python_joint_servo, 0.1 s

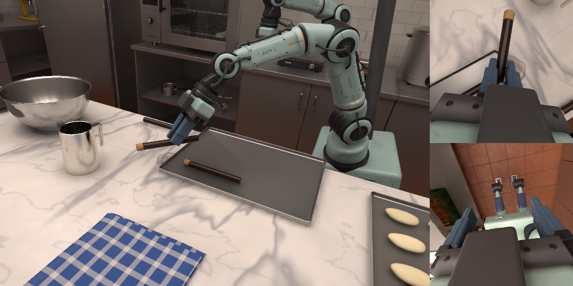R joints -46 20 2 72 -21 95 45, 296 26 198, 0 0 -100, 0 -100 0, 94. L joints 35 7 -2 84 -24 37 23, 346 604 90, 36 45 -82, 78 -62 0, 17. Torso joints 255. Camera -8 1160 448, 35 -80 -49, -90 -43 7
right.servo_j([-0.804, 0.356, 0.026, 1.263, -0.367, 1.666, 0.793])
right.gripper.move(0.094)
left.servo_j([0.607, 0.117, -0.043, 1.459, -0.422, 0.638, 0.405])
left.gripper.move(0.017)
torso.move(0.255)

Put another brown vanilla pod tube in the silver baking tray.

right.servo_j([-0.805, 0.355, 0.026, 1.264, -0.367, 1.665, 0.793])
left.servo_j([0.671, -0.049, -0.047, 1.687, -0.144, 0.544, -0.031])
left.gripper.move(0.013)
